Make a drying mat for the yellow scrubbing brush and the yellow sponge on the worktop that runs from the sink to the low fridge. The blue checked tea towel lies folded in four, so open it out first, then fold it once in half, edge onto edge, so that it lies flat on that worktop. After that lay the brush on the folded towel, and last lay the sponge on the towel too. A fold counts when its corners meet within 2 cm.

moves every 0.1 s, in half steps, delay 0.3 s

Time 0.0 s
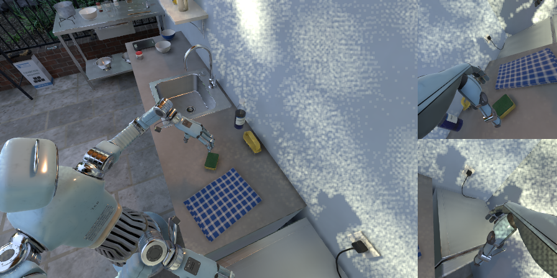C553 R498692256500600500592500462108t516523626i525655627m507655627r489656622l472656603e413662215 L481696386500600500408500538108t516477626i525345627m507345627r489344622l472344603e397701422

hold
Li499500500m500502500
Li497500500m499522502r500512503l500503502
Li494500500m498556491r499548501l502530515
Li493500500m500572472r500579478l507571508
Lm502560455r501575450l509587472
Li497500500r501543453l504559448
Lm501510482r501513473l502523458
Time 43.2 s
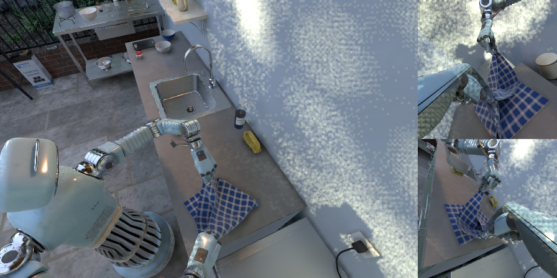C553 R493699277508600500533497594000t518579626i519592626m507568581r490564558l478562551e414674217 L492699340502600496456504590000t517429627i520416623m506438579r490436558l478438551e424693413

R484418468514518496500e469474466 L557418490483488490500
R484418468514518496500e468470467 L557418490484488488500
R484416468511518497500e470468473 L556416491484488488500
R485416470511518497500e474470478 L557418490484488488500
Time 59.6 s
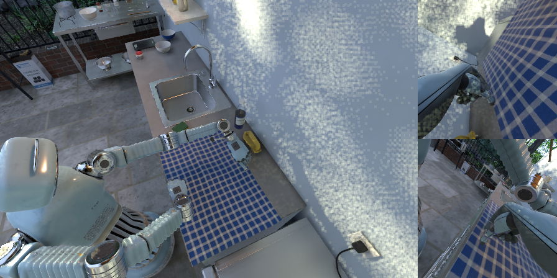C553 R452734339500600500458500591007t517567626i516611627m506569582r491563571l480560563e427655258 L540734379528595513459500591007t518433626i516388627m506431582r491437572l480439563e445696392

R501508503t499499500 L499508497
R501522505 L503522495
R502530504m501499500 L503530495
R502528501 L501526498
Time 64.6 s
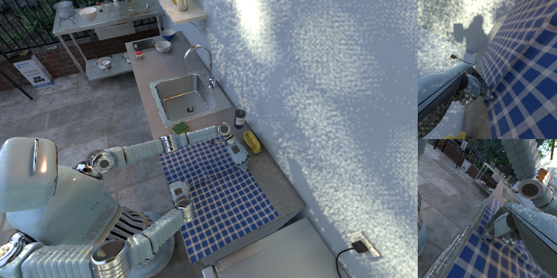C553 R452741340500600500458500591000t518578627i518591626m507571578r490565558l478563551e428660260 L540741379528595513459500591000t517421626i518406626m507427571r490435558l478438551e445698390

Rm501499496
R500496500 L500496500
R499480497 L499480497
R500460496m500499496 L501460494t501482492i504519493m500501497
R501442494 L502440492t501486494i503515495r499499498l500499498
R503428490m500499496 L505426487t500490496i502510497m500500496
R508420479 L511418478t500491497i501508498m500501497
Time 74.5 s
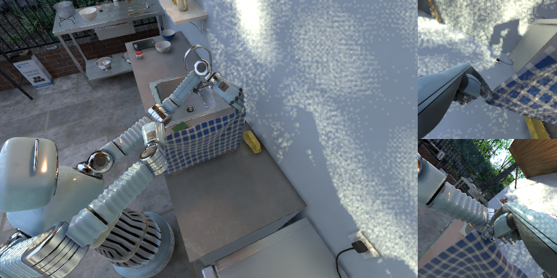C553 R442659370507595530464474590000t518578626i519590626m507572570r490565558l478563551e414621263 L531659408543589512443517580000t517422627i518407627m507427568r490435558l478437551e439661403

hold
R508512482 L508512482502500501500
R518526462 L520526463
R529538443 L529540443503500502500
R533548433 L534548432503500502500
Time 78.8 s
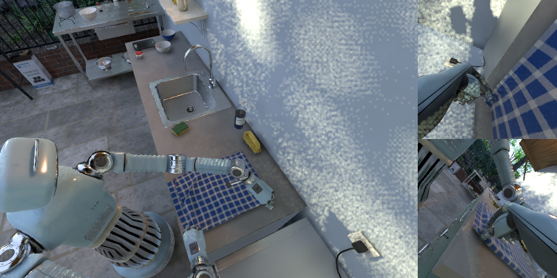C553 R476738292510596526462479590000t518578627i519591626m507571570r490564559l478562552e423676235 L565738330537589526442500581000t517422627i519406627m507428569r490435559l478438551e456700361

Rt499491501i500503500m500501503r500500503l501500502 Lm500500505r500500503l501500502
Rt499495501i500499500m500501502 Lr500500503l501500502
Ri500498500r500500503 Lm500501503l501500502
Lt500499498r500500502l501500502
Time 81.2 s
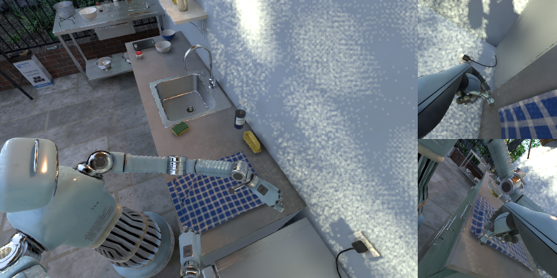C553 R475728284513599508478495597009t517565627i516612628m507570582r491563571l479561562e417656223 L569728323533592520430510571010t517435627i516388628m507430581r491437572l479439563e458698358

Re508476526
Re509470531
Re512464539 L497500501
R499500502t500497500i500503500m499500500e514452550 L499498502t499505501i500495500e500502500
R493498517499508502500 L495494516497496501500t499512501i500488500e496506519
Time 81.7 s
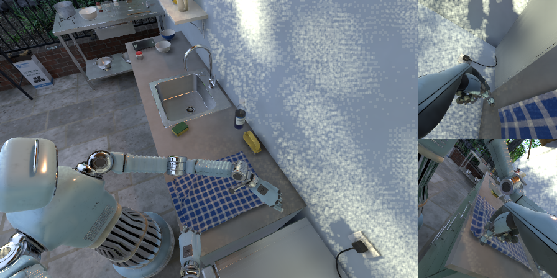C553 R475728284513599508478495597009t517565627i516612628m507570582r491563571l479561562e418654224 L569728323533592520430510571010t517435627i516388628m507430581r491437572l479439563e458697358

R490494533499516502500 L490488533495492501500e490510533
R478498550500522504500 L483482548495488501500t499507500
R474496559500530504500m500499500 L482474557494484503500
R472494567500532504500t499499500m501499500 L482476566492482505500
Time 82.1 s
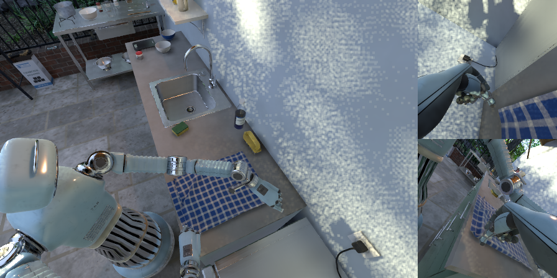C553 R474728287512599507482495598012t517564627i516615628m506570582r491563571l479561562e419646230 L568728325533593519429511569020t517442628i516380628m507431582r491437572l479439563e457699362

R470494570500532504500 L481476568491482504500
R470496570501534505500 L481476568491482504500
R471494569501534505500 L481474568491482504500
R471494569500532504500 L482474566494482503500
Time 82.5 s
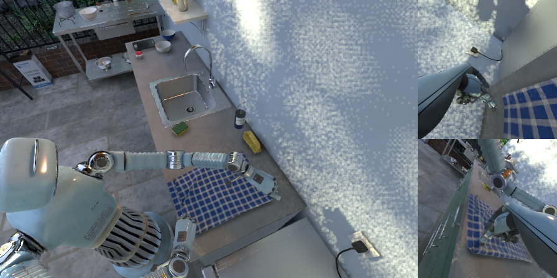C553 R469728298511599505501495600012t517563627i516615628m506570582r491563571l479561562e416640230 L565723336529594518422512561026t517446628i516376628m507432582r491437572l480439563e454701369

R470496570500532504500 L482476566494482503500
R473496570501532505500 L482476566491482504500
R474496564501534505500 L481476563491482504500
R476498556500534504500 L483478560492482505500
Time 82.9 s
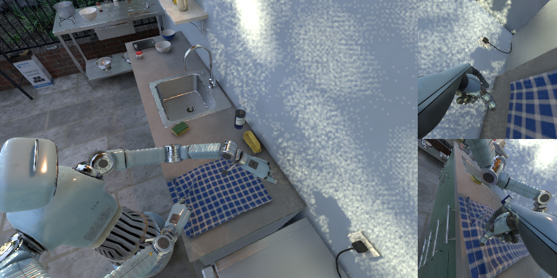C553 R462727315507600501529497596013t517563627i516615628m507569582r491563571l479561562e416636232 L560717353524596515413514547026t517446628i516376628m507432582r491437572l480439563e449702381

R480498549500532504500 L486482559492482505500
R482500550500530504500 L488484563492480502500
R481502552501528503500 L489486570493476500500
R479504555502524501500 L491488578493472500500
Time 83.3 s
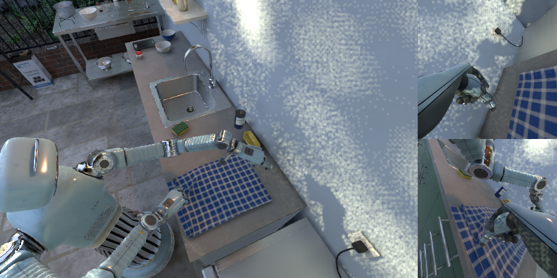C553 R457726327503600500550498587013t517563627i516615628m507569582r491563571l479561562e418640234 L557713365520597512408514535026t517446628i516376628m507432582r491437572l479439563e446701386

R479506559500520500500 L492492584494470499500
R480510560500520500500 L496496586494468499500
R481510559501520498500 L500500586492466498500
R484512551501518498500 L502500583492466498500
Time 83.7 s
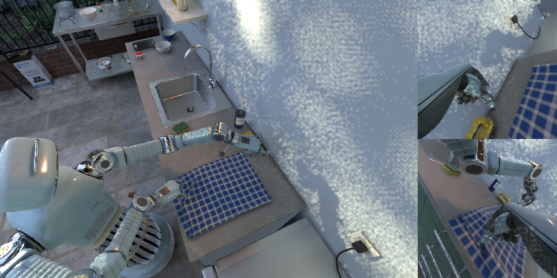C553 R453727338500600500567500574013t517563627i516615628m507569582r491563571l479561562e423647242 L555710380517598509403515517026t517446628i516376628m507432582r491437572l480439563e443701391

R486512543501518498500 L500500579495468497500
R485510540500518500500 L500500574495470497500
R488510537500516500500 L500502570494470499500
R492508530501514498500 L500500556496476500500
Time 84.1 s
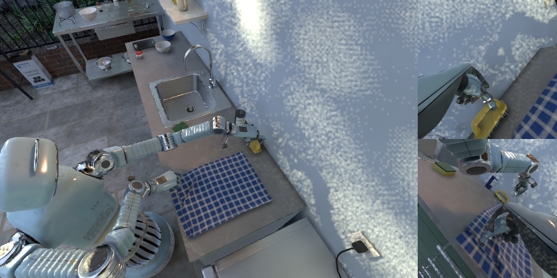C553 R449729351500600500577500563013t517563627i516615628m507569582r491563571l479561562e427653257 L554710399516598507402517492026t517446628i516376628m507432582r491437572l479439563e441700394

R492506521501510498500 L501500538498484499500
R494504510 L500498519501490498500
L500498504501496498500
R499498497500500500500
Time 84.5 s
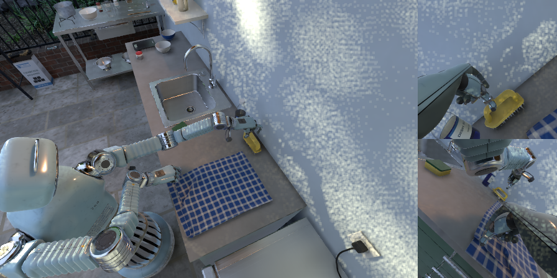C553 R447732359500600500585500553013t517563627i516615628m507569582r491563571l479561562e427657269 L554711414516599505406517471026t517446628i516376628m507432582r491437572l480439563e441698395

hold
R500500500
R505514496500506500500e499506509
R508530491500510500500
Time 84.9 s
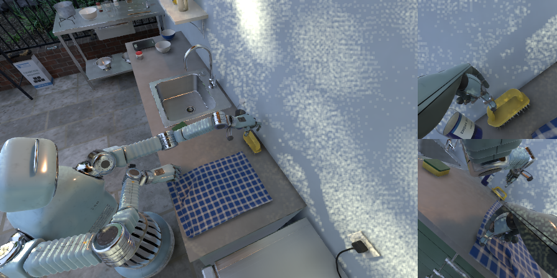C553 R446732360500600500586500551013t517563627i516615628m507569582r491563571l479561562e427658271 L555711416517598506407518467026t517446628i516376628m507432582r491437572l480439563e441698395

R507534492500508500500e502536504
R502532497e503548495
R499520497e502536492
hold
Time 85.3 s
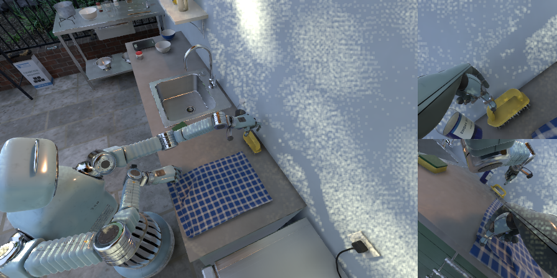C553 R447735360500600500588500548013t517563627i516615628m507569582r491563571l479561562e427660272 L555711416517598506407518467026t517446628i516376628m507432582r491437572l480439563e441698395

hold
hold
R502500501t499505500i500495500
hold
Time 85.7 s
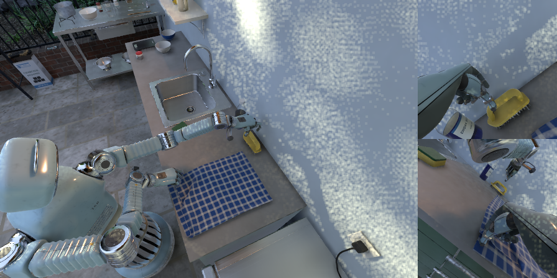C553 R448740359500600500588500547013t517563627i516615628m507569582r491563571l479561562e427667271 L555711416517598506407518467026t517446628i516376628m507432582r491437572l480439563e442698395

Rt499504499i500495500
R500498500t499504501i500495500
Rt499507499i500495500
Ri500495500
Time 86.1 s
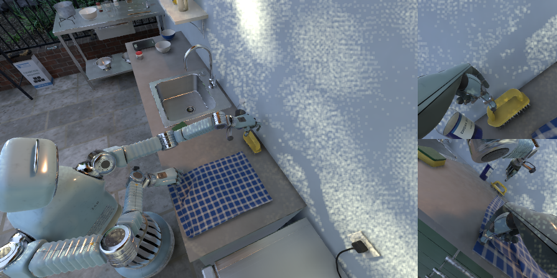C553 R448740359500600500589500547007t517567627i516610628m507569582r491563571l479561562e427667271 L555711416517598506407518467026t517446628i516376628m507432582r491437572l480439563e442698395

Rt499504499i500495500
Ri500495500
Rt500502500i501495500
Ri501495500
Rt499505499i500495499m499501500
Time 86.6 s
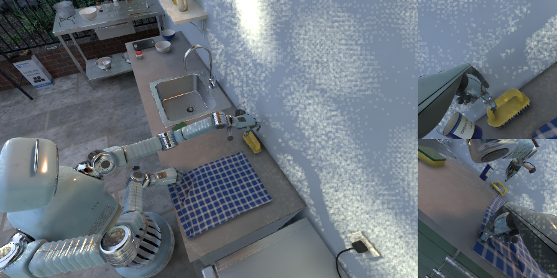C553 R448740359500600500589500547000t517573627i516606628m507569582r491563571l479561562e427667271 L555711416517598506407518467026t517446628i516376628m507432582r491437572l480439563e442698395

Rt499505499i500494499
Ri500495500
Ri500495500m500501500
Rt498496500i500495500
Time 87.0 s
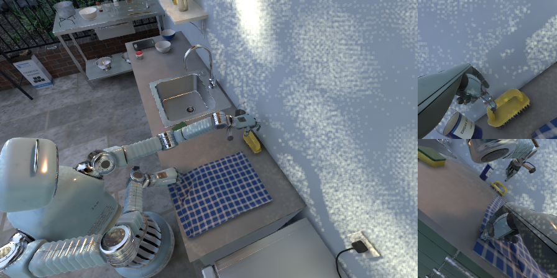C553 R448740359500600500589500547000t518577626i517602627m506568582r491563571l479561562e427667271 L555711416517598506407518467026t517446628i516376628m507432582r491437572l480439563e442698395

Rm501500500
Rt498499501i501494500
Rt498503500
Ri500494500
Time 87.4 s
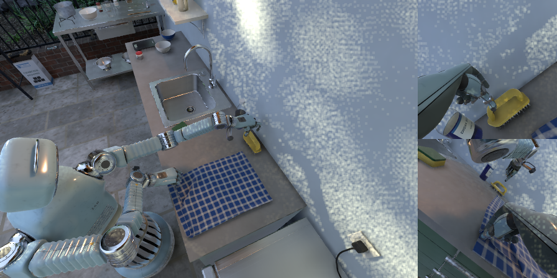C553 R448740359500600500589500547000t518577626i518599628m506568582r491563571l479561562e427667271 L555711416517598506407518467026t517446628i516376628m507432582r491437572l480439563e442698395

Rt498500499i500494499
Rt498507498i500495500
Rt498503499
Rt498498500
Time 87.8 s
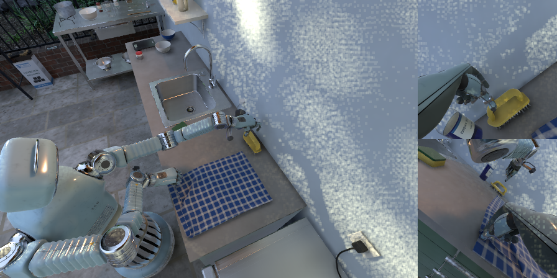C553 R448740359500600500589500547000t518577627i518595628m507570582r491563571l479561562e427667271 L555711416517598506407518467026t517446628i516376628m507432582r491437572l479439563e442698395

Rt498503499
Rt498506498
Rt498499499i500498499
Rt498501499
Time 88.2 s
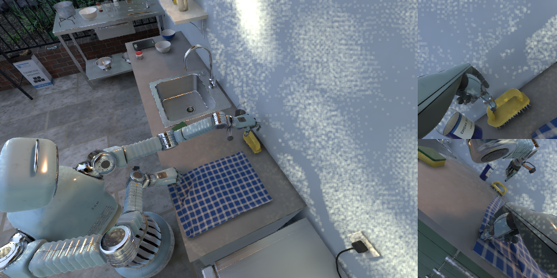C553 R448740359500600500589500547000t518576627i518593628m507569582r491563571l479561562e427667271 L555711416517598506407518467026t517446628i516376628m507432582r491437572l480439563e442698395

Rt498504499i500498499
Rt498500500
Rt498498500i500499500
Rt498503499
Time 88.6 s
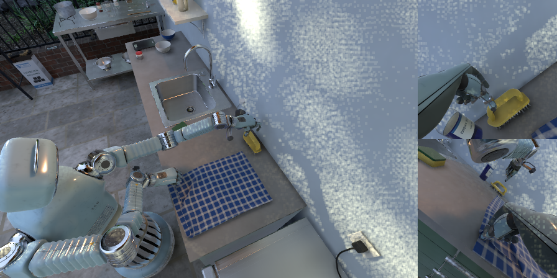C553 R448740359500600500589500547000t518577627i518593628m507568582r491563571l479561562e427667271 L555711416517598506407518467026t517446628i516376628m507432582r491437572l480439563e442698395

Rt498508498m500499500
Rt498501499
Rt498502499
Rt498507498
Rt499507498
hold
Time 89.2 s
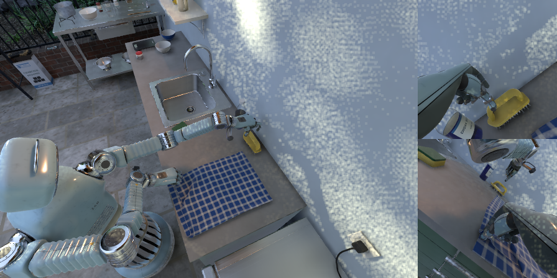C553 R448740359500600500589500547000t518577627i518594628m507570582r491563571l479561562e427667271 L555711416517598506407518467026t517446628i516376628m507432582r491437572l480439563e442698395

Rt498506498
Rt498505498i500498499
Rt499509497i503492496
hold
Ri502491496
Ri501491496
Ri501491496
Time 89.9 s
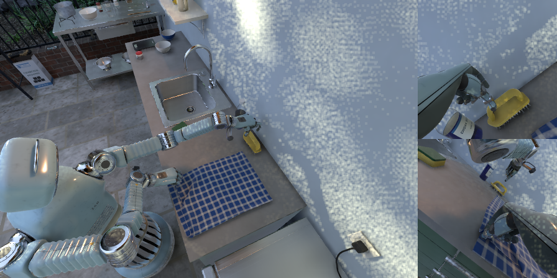C553 R448740359500600500589500547000t518580626i519595628m507570582r491563571l479561562e427667271 L555711416517598506407518467026t517446628i516376628m507432582r491437572l480439563e442698395

hold
Ri501491496
hold
Ri500491496
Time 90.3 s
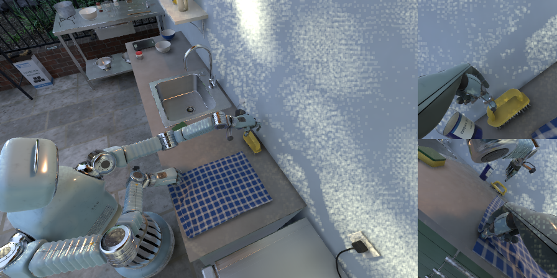C553 R448740359500600500589500547000t518581626i522593627m507570582r491563571l479561562e427667271 L555711416517598506407518467026t517446628i516376628m507432582r491437572l480439563e442698395

hold
hold
R493488496500506500500
R486476492500512500500
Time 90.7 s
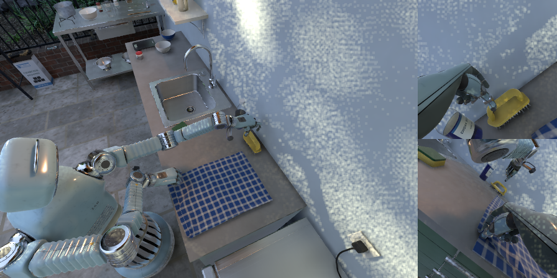C553 R448740359500600500589500547000t519581626i523593627m507570582r491563571l479561562e427667271 L555711416517598506407518467026t517446628i516376628m507432582r491437572l480439563e442698395

R481476489500518500500
R479482488500524500500
R479496488498522499500
R483508490498516499500
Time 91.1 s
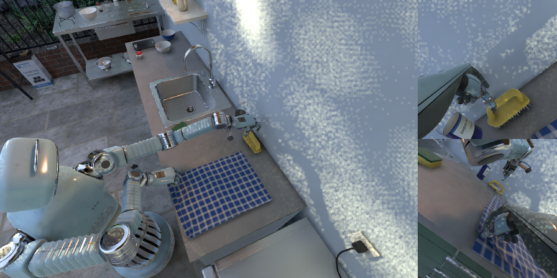C553 R446736358500600500592500539000t519581626i523593627m507570582r491563571l479561562e427666272 L555711416517598506407518467026t517446628i516376628m507432582r491437572l480439563e442698395

R488520493500510500500
R491524495500506500500
R495516497
Re499496506
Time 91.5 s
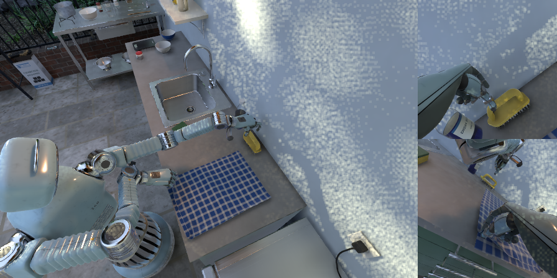C553 R442737356500600500596500527000t519581626i523593627m507570582r491563571l479561562e427668276 L555711416517598506407518467026t517446628i516376628m507432582r491437572l480439563e442698395

hold
hold
R501498494
R502498489
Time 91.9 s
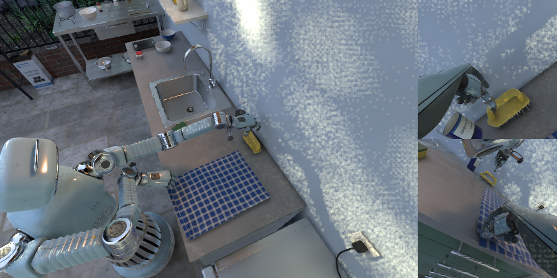C553 R442740356501600500597499526000t519581626i523593627m507570582r491563571l479561562e426668278 L555711416517598506407518467026t517446628i516376628m507432582r491437572l480439563e442698395

R502500489
R501500491
R501500494
hold
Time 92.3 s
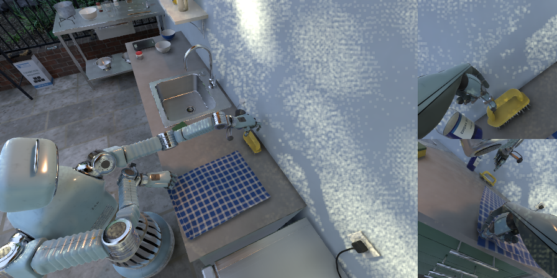C553 R442740354501600500597500526000t519581626i523593627m507570582r491563571l479561562e427668276 L555711416517598506407518467026t517446628i516376628m507432582r491437572l480439563e442698395

hold
hold
Rt497493500i493509500
Rt497490501i491515501
Rt496487501i490516501
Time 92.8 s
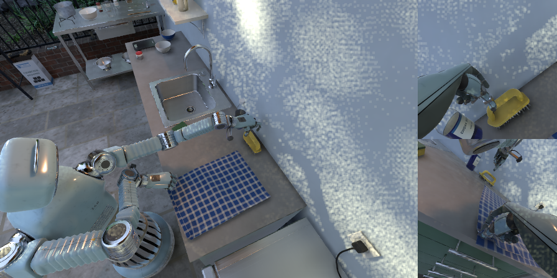C553 R443740353500600500597500526000t519581626i523593627m507570582r491563571l479561562e427668275 L555711416517598506407518467026t517446628i516376628m507432582r491437572l480439563e442698395

Rt498493500i496507500
R497500498500498500500t499500500i500498500
R491500495500494500500
R485502494500492500500
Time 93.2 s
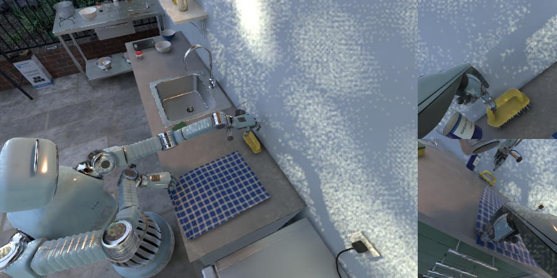C553 R443740353500600500597500526002t516570627i516609628m507568582r491563571l479561562e427668275 L555711416517598506407518467026t517446628i516376628m507432582r491437572l480439563e442698395

R483502493500488500500
R483500493500486500500t500503499
R482500492500486500500e504506474
R482500492500486500500e503510476
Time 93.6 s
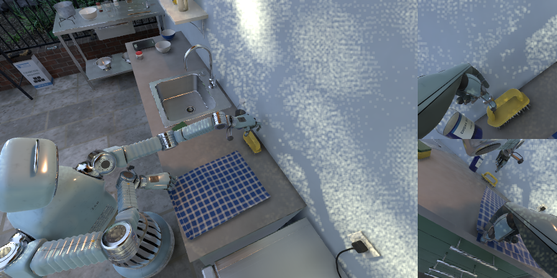C553 R440740353501600500595500530001t516571627i516607628m507569581r491563571l479561562e427668274 L555711416517598506407518467026t517446628i516376628m507432582r491437572l480439563e442698395

R483500493500486500500e503510476
R487502495499490502500e502518478
R495502497e501522482
R498502499e500518493
